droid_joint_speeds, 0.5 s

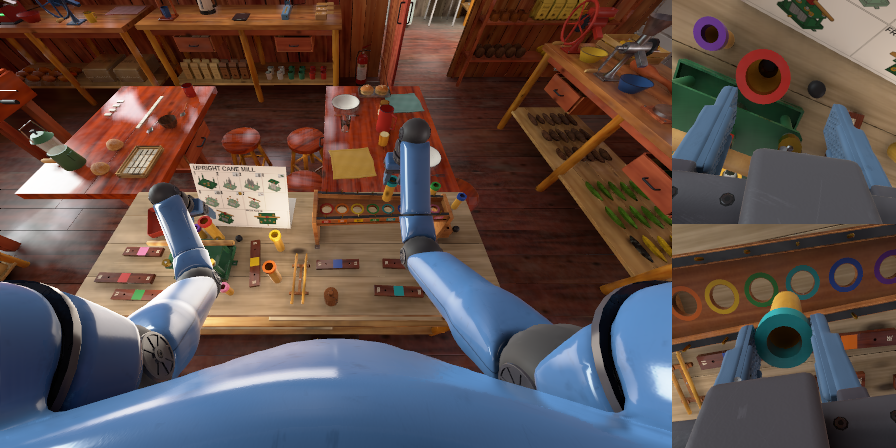R joints -1 38 85 1 -112 1, 661 -202 1155, 19 2 -98, 1 -100 -2, 42. L joints 33 31 71 6 -84 -19, 597 525 1016, 30 8 -95, 24 -97 0, 71. Torso joints 830. Base. Head 0 57. Camera 100 0 1742, 54 0 -84, 0 -100 0

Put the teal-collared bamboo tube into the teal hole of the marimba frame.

[0.03, -0.01, -0.07, 0.00, 0.07, -0.03, 0.66, 0.02, 0.04, -0.10, 0.02, 0.08, -0.01, 0.24, 0.000, 0.000, 0.000, 0.000, 0.00, 0.00]
